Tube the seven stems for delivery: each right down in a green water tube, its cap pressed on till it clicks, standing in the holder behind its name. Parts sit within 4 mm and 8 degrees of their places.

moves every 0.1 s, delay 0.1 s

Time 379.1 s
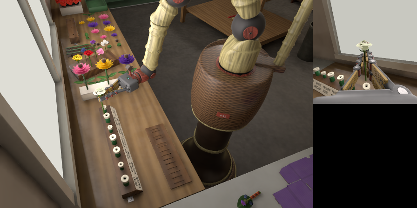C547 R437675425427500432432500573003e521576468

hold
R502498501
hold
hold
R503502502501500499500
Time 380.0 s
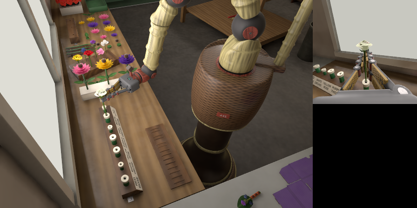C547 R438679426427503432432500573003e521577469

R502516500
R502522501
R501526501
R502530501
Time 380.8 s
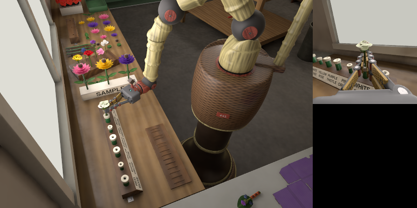C547 R438698426427503432432500573003e516595470

Re503504499
hold
hold
R501498501500500500536
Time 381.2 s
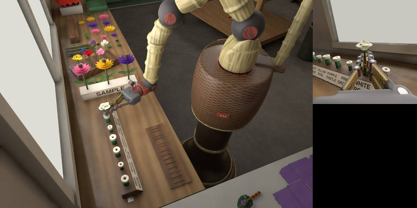C547 R438701426427503432432500573003e515598470

hold
hold
hold
hold
hold
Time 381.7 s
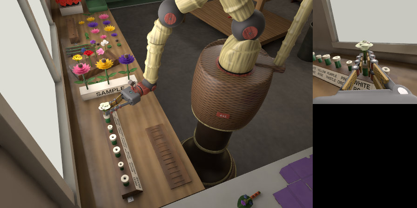C547 R438701426427503432432500573014e515598470

hold
hold
hold
hold
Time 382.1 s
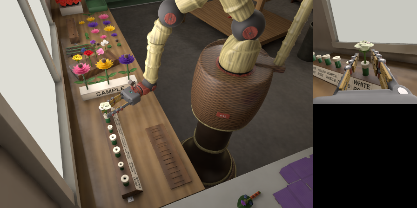C547 R438701426427503432432500573042e515598470

hold
R501502500
R502506500
R503505499
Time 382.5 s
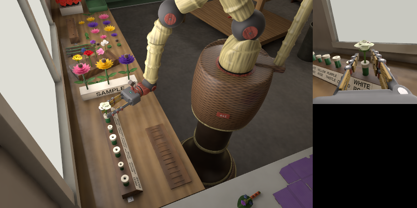C547 R438701426427503432432500573042e515598470

R505501499
R511498505
R517498514
R522496522
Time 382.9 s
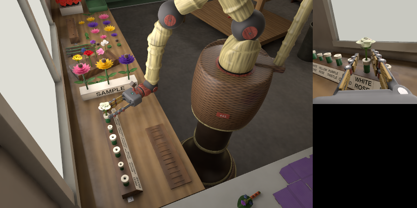C547 R440703426427503432432500573042e516599470

R524493526500501500486
R528483531500503500500
R533473536500504500500
R536465541499506501500
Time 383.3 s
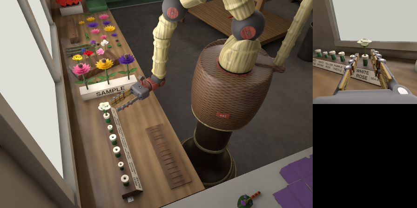C547 R451699438425504434434500575042e520596478

R537463545499507501500
R536464548499508501500
R534464550499508501500
R533467552499508501500
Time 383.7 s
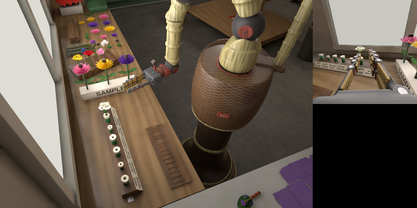C547 R465686456418504442442500582028e531581489

R530468554499509502500
R527470556499510502500
R523473558499510501500
R518477561500511501500
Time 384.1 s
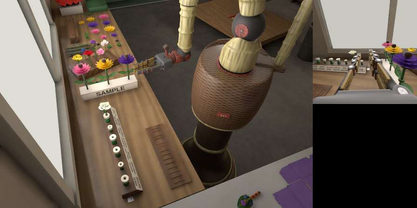C547 R476675475412502452452500588028e545570501

R512480564500512501500
R504486566500512501500
R495492567500513501500
R485500565500513501500
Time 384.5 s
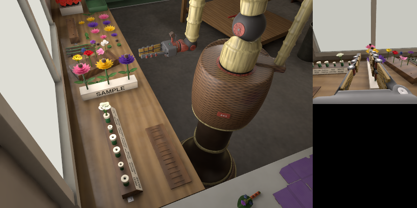C547 R481667504405501468468500595028e556564510

R476507562500513501500
R468514556500512500500
R461519550500512500500e473523519
R456525543500511500500
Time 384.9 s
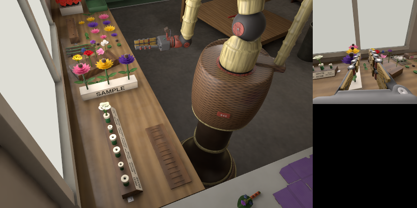C547 R471671528401500483483500599028e555569517

R452529538500510500500
R449533532500509500500
R448533526500509500500
R449535520500507499500
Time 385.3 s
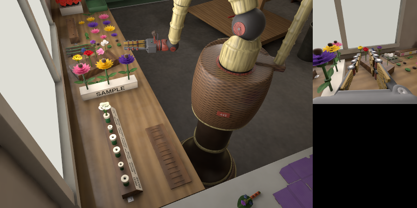C547 R451684543400499494494500600028e542582522

R450535516500506499500
R455532512500505499500
R462528507500504499500
R470522504501503499500
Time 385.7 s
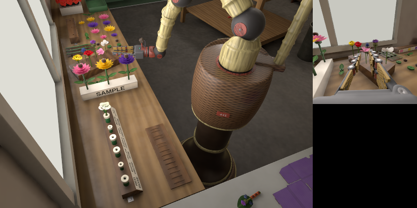C547 R432697549400500501501501600028e531599521

R477517501
R484511501500502500500
R489507500
R494503499
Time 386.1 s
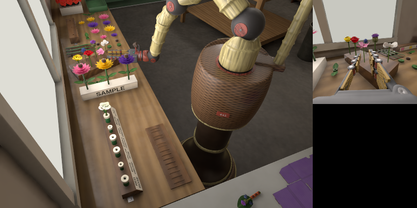C547 R424704550400500503503500600028e525608520

hold
hold
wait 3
R500499497
hold
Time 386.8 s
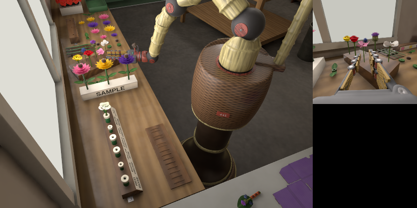C547 R422705550400500503503500600028e524610519

hold
hold
R492498497501500500487
R484498497
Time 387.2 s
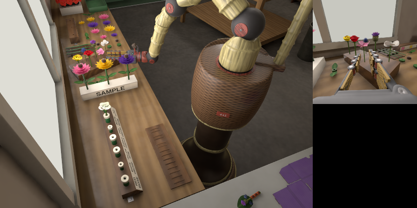C547 R422705550400500504504500600028e524610519

R476498496
R475498498
R478498498
R484498499
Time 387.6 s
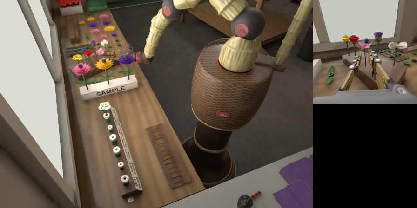C547 R413706549400500503503500600021e520612517

R492498499
hold
hold
R501498499500500500485
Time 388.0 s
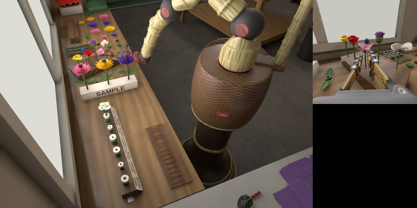C547 R409706549400500503503500600015e519614516

hold
hold
hold
hold
hold
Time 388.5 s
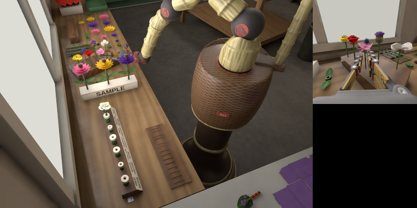C547 R409706549400500503503500600013e518614516

hold
hold
hold
hold
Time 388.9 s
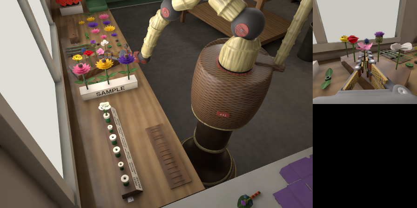C547 R409705549400500503503500600002e519614516

hold
hold
R501487498
R501476498
R501465498
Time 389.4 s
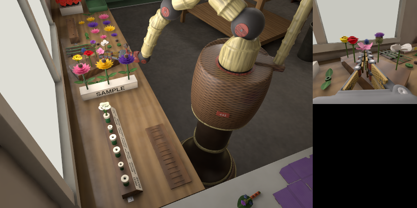C547 R409703549400500504504500600002e519613516

R501461497
R502452492500498500500
R503444485500495500500
R507440475500493500500
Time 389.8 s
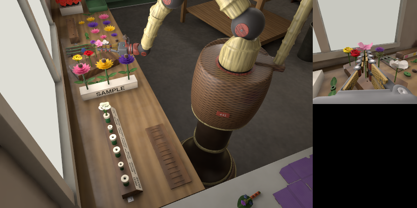C547 R410687548400500503503500600002e520598515

R510441465500492501500
R512445456500492501500
R513449450500492501500
R514454446500492500500
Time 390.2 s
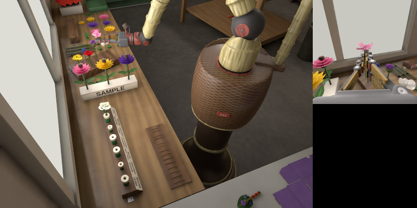C547 R414665534400501493493500600002e524576509

R515457444500492501500e516463472
R516461442500492501500
R516465439500492501500
R516468438500492500500
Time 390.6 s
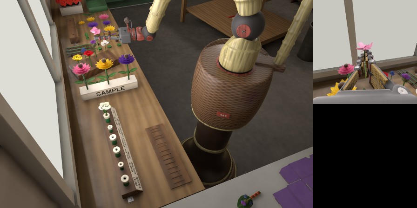C547 R419651515401500485485500599002e531559498

R516471437500492500500
R516475435500491501500
R517479434500491501500
R517483433499491501500
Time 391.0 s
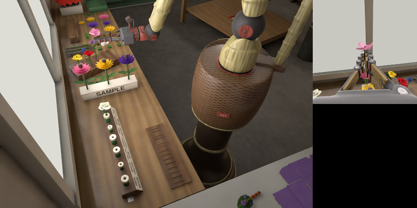C547 R427639486403501474474499597002e537547486

R517486433499491500500
R517491432500490500500
R517496433500490501500
R516503433500490501500
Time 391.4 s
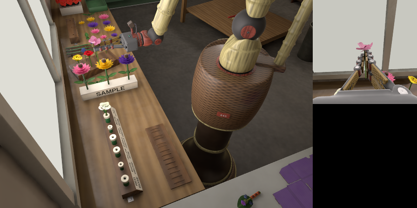C547 R432635463406501465465500594002e541540475

R516510434500489500500
R515517436500489500500
R515525439500489500500
R513536444500489500500
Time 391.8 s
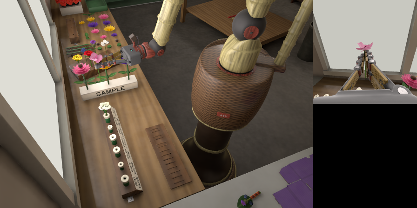C547 R439640434413500451451500587002e539542465

R511543450500489500500
R509552460500490500500
R508555469500491500500
R506553480500492500500
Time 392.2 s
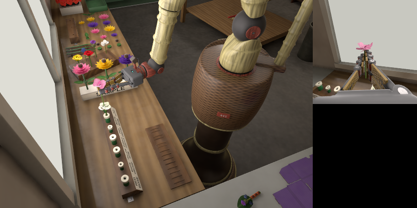C547 R442658414420500440440500580002e529555458

R505547488500493500500
R503537495500495500500
R503529498500497500500
R502519499500498500500
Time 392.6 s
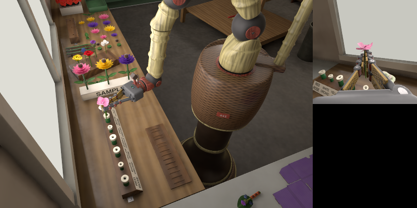C547 R443676410426500433433500574002e519573457

R502513500
R501506500
R501501501
hold
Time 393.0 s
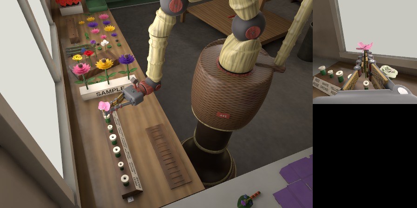C547 R444681409427500432432500573002e517580457

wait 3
R501498502
R502498503
hold
hold
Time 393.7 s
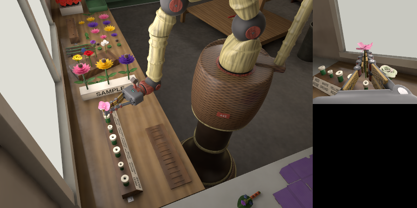C547 R444681409427500432432500573002e517579457

hold
R502503501501500499500
R503509501502500498500
R503512501
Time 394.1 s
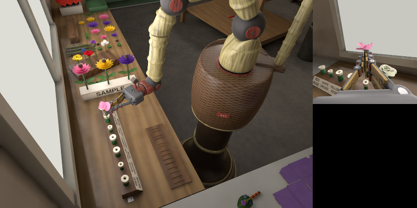C547 R444682410427500432432500573002e517579457

R503513501
R502515501
R501519501
R501524501
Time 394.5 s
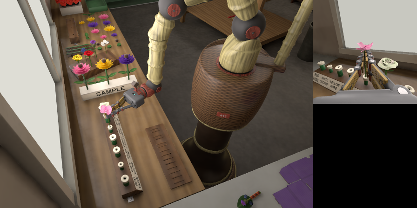C547 R444688410427502432432500573002e515584458

R501527501
R502523501
R502516501
R502512500
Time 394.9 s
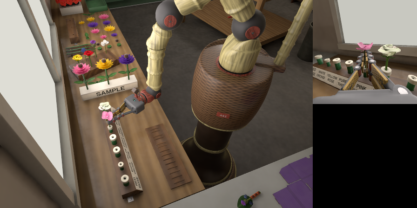C547 R444699410427502432432500573002e513594458

R502509500
R502506501e501507500
R501501501e502503501
Re501501500
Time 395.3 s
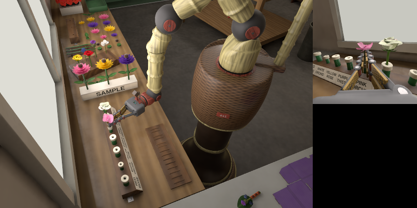C547 R444703410427502432432500573002e512598457

hold
hold
R501498501500500500526
hold
hold
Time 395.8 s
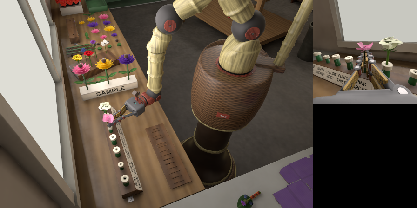C547 R444703410427503432432500573002e513598457

hold
hold
hold
hold
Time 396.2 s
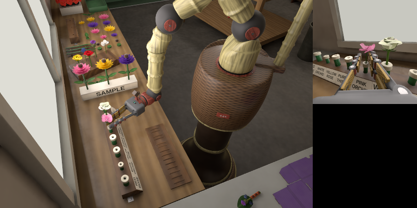C547 R444703410427503432432500573028e513598458

hold
R501500500
R501504500
R502505500
